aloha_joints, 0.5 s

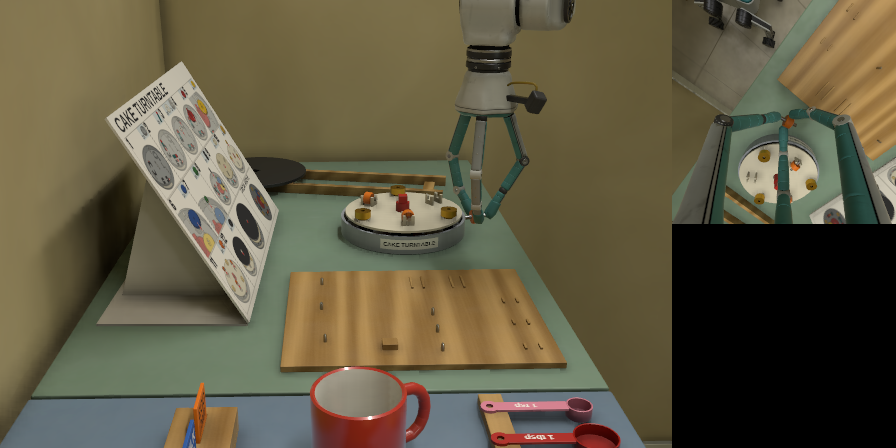R joints 53 85 -64 127 80 -82 54, 408 -426 82, 0 1 -100, 98 -21 0, 16, tips 0 -12 198, 14 7 199, -14 7 199. Torso joints 408. Base. Camera 1000 473 459, -35 -87 -35, -92 38 -1
[0.916, 1.492, -1.121, 2.221, 1.400, -1.425, 0.942, 0.09, 0.000, -0.012, 0.198, 0.014, 0.007, 0.199, -0.014, 0.007, 0.199, 0.408, 0.000, 0.000, 0.000]

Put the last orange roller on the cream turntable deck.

[0.865, 1.665, -1.121, 2.005, 1.504, -1.302, 0.228, 0.02, 0.000, -0.012, 0.198, 0.011, 0.007, 0.198, -0.012, 0.007, 0.198, 0.408, 0.000, 0.000, 0.000]
